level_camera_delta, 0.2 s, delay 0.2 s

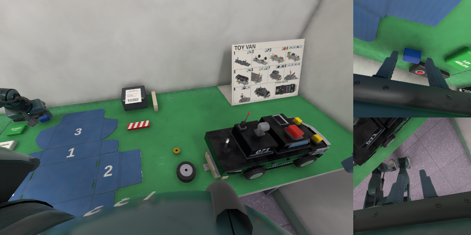R 328 237 110, 0 100 1, 97 0 -24, 31. L -640 482 471, -26 88 40, -85 -1 -52, 56. Base. Head 16 46. Camera 512, 0 72 70, 100 0 0

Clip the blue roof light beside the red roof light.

R500500500 L499505503500501500460 E499500
